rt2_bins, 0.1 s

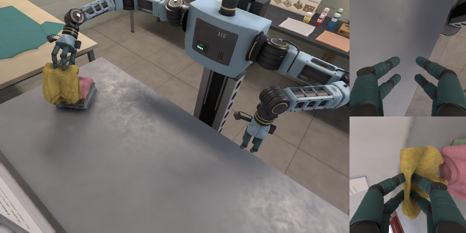R 579 -418 228, 72 43 -55, -47 -28 -83, 1, tips 19 -8 131, 19 9 133, -19 9 132, -19 -8 133. L 318 339 151, 0 0 -100, -97 -26 0, 27, tips 19 22 131, 19 -21 131, -19 -21 131, -19 21 131. Base. Camera 886 377 787, -56 -38 -74, -63 77 9

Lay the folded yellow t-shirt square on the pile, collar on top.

0 125 126 126 128 128 128 255 128 128 128 128 128 128 128 128 128 128 128 128 128 128 128 128 128 128 194 128 128 128 128 128 128 128 128 128 128 128 128 128 128 128
